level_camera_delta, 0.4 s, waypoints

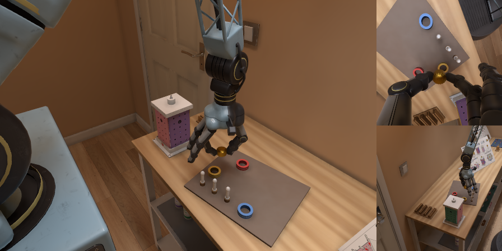R 92 514 602, 1 100 0, -100 1 -5, 25, tips 0 -25 175, 30 99 175, 0 24 178, -30 99 175. Base. Camera 1474, -2 57 82, 100 3 0

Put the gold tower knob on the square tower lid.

R456410562500506501485t500520492i500500500m500469487r500497501
